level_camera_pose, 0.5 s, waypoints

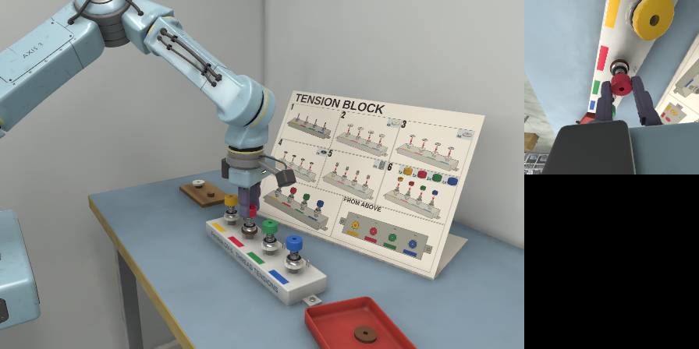R -28 333 734, -1 100 -1, 49 1 87, 26. Camera 427, 0 34 94, 100 0 0
R493583434499600499549501587026

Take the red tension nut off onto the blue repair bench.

R494583433500600500498500600000
